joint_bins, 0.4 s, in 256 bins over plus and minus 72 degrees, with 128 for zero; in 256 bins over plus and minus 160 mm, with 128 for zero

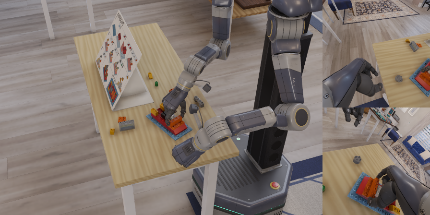R joints -53 9 11 93 -18 -69 25, 415 39 51, 0 0 -100, 95 31 0, 41, tips 14 8 124, 14 84 126, 6 45 63, -10 42 56, -22 42 51. L joints 69 39 -62 81 62 -81 8, 478 270 112, -27 -50 -82, -95 0 31, 12, tips 15 -28 124, 15 -66 125, 6 -43 74, -10 -40 66, -21 -39 60. Torso joints 569. Base. Camera 861 1092 1111, -26 -71 -66, -93 36 -2

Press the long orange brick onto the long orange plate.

125 129 132 130 128 125 126 141 128 121 128 128 136 128 128 128 132 128 128 131 127 128 129 128 128 128 128 128 128 128 32 128 128 128 128 128 128 128 128 128 128 128 128 128 128 128 128 128 128 128
